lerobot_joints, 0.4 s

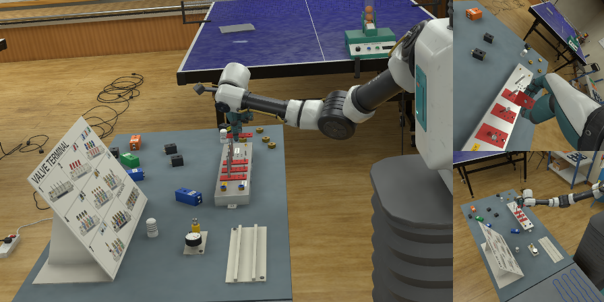R joints 36 38 63 -4 -89 70, 470 -639 137, 1 0 -100, 0 -100 0, 27, tips 15 27 124, 24 68 125, 6 68 125, -10 42 56, -22 41 51. Torso joints 372. Base. Camera 332 1174 795, 9 -93 -36, -99 -6 -9
{"j1.pos": 35.6, "j2.pos": 37.7, "j3.pos": 63.0, "j4.pos": -4.2, "j5.pos": -89.4, "j6.pos": 70.4, "grip.pos": 28, "thumb_x.pos": 14.8, "thumb_y.pos": 26.5, "thumb_z.pos": 124.2, "index_x.pos": 23.5, "index_y.pos": 68.5, "index_z.pos": 125.3, "middle_x.pos": 6.2, "middle_y.pos": 68.5, "middle_z.pos": 125.4, "ring_x.pos": -9.9, "ring_y.pos": 42.2, "ring_z.pos": 56.1, "little_x.pos": -21.8, "little_y.pos": 41.4, "little_z.pos": 51.2, "t1.pos": 371.8, "forward.pos": 0.0, "left.pos": 0.0, "turn_left.pos": 0.0}

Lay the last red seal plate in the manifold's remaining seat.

{"j1.pos": 35.3, "j2.pos": 37.6, "j3.pos": 64.1, "j4.pos": -4.3, "j5.pos": -90.1, "j6.pos": 70.6, "grip.pos": 13, "thumb_x.pos": 16.2, "thumb_y.pos": 42.7, "thumb_z.pos": 120.2, "index_x.pos": 22.6, "index_y.pos": 59.6, "index_z.pos": 123.3, "middle_x.pos": 5.9, "middle_y.pos": 60.2, "middle_z.pos": 122.9, "ring_x.pos": -10.4, "ring_y.pos": 41.7, "ring_z.pos": 56.7, "little_x.pos": -21.1, "little_y.pos": 40.6, "little_z.pos": 51.9, "t1.pos": 371.8, "forward.pos": 15.8, "left.pos": -77.1, "turn_left.pos": 0.0}
